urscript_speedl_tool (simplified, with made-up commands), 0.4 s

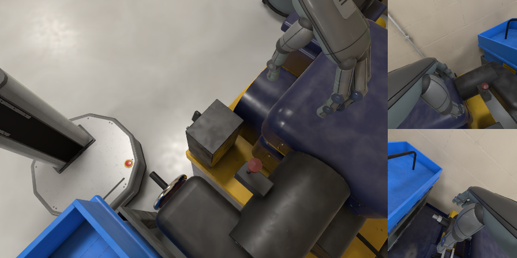R -460 339 -540, 0 100 0, 74 0 -68, 114, tips 18 -13 147, 25 124 148, 5 125 149, -15 125 145, -33 123 122. L 162 386 202, -9 97 -22, -73 9 67, 82, tips 18 -5 148, 25 -105 150, 5 -106 149, -15 -106 145, -33 -110 128. Camera 1628, -3 94 33, 100 3 0

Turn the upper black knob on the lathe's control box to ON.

right: speedl(in_tool([0.000, 0.001, 0.000, 0.00, 0.00, 0.00]), a=5)
right: rq_move(0)
right: set_thumb([0.000, 0.000, 0.000])
right: set_index([0.000, 0.000, 0.000])
right: set_middle([0.000, 0.000, 0.000])
right: set_ring([0.000, 0.000, 0.000])
right: set_little([0.000, 0.000, 0.000])
left: speedl(in_tool([0.033, 0.146, 0.131, 0.13, 0.64, -0.09]), a=5)
left: rq_move(141)
left: set_thumb([0.000, -0.030, 0.000])
left: set_index([0.000, 0.032, 0.000])
left: set_middle([0.000, 0.035, 0.000])
left: set_ring([0.000, 0.035, 0.000])
left: set_little([0.001, 0.035, 0.002])
